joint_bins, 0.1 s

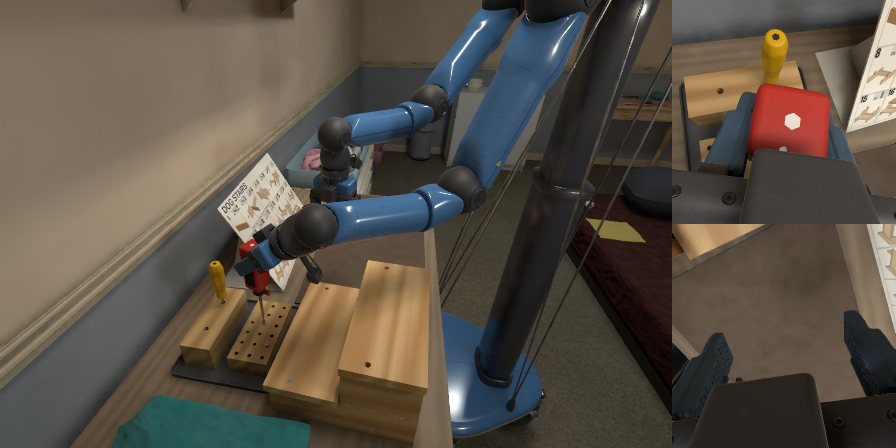R joints -50 44 49 0 -93 -26, 466 240 237, 0 -1 -100, 97 -25 0, 94. L joints 36 17 80 43 -69 -63, 612 430 235, 72 -26 -64, -35 -94 -1, 46. Torso joints 834. Base. Camera 323 963 681, 16 -84 -52, -98 -19 0

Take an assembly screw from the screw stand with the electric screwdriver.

128 128 127 128 128 128 255 128 128 127 128 128 128 98 128 128 128 128
